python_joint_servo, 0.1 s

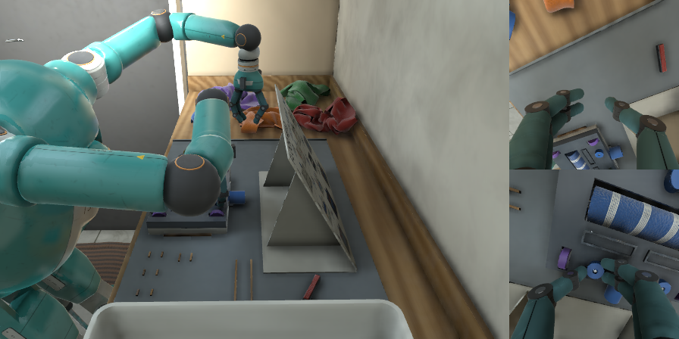R joints 106 33 -69 104 86 -94 -17, 419 32 62, 1 0 -100, -33 94 0, 20, tips 0 -19 145, 12 18 146, -12 18 147. L joints 108 91 -78 102 -77 87 9, 496 360 134, 0 -1 -100, 89 -45 1, 30, tips 0 24 145, 12 -23 146, -12 -22 146. Torso joints 400. Base. Camera 490 -807 606, 2 87 -49, 100 -2 0
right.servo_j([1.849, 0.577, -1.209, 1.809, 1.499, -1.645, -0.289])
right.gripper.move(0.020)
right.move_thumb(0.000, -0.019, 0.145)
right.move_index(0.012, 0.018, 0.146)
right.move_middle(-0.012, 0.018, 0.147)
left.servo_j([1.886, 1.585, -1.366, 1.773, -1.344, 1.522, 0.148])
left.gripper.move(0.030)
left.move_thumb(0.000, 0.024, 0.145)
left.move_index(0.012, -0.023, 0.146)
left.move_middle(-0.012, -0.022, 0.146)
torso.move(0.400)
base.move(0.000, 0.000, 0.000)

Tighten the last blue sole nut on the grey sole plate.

right.servo_j([1.840, 0.575, -1.202, 1.810, 1.493, -1.653, -0.072])
right.gripper.move(0.002)
right.move_thumb(0.000, -0.020, 0.145)
right.move_index(0.012, 0.013, 0.146)
right.move_middle(-0.012, 0.014, 0.146)
left.move_thumb(0.000, 0.023, 0.145)
